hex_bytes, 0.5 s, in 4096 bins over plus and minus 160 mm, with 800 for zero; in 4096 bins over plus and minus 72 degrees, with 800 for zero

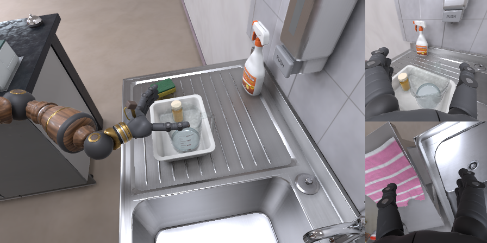R -75 622 -373, 0 100 0, 17 0 99, 126, tips 0 -75 145, 23 74 147, 0 74 147, -23 74 147. L -85 520 483, 79 7 60, 60 9 -80, 126, tips 0 83 141, 23 -81 143, 0 -81 143, -23 -81 143. Camera 1735, -7 77 63, 100 8 0

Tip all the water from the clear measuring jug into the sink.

8008008008008008000008008008008008008008008008008008008007728027AA81979776D000800800800800800800800800800800800800
